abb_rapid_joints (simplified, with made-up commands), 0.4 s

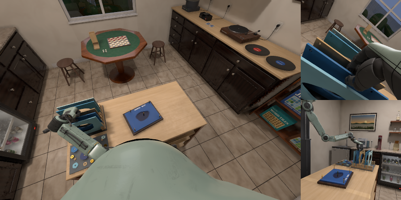R joints -51 25 81 -28 -71 39, 566 478 210, 13 3 -99, 97 22 14, 0, tips 19 46 148, 29 65 150, 6 65 150, -14 49 76. Torso joints 801. Base. Camera 103 -10 972, 59 -9 -81, -15 -99 0
MoveAbsJ [-51.3,25.1,80.9,-27.9,-70.6,39.3], v10, fine, tool0;
g_MoveTo 0.0;
Set_thumb [18.8,46.3,148.3];
Set_index [29.4,65.0,149.6];
Set_middle [5.8,64.9,150.0];
Set_ring [-13.6,48.6,75.8];
Set_torso [800.8];
Set_base [0.0,0.0,0.0];

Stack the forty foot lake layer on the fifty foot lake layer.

MoveAbsJ [-50.2,28.0,85.7,-24.4,-79.2,34.4], v150, fine, tool0;
Set_thumb [24.9,84.2,129.5];
Set_index [26.3,47.2,141.8];
Set_middle [5.7,45.7,138.8];
Set_ring [-13.6,49.7,70.8];
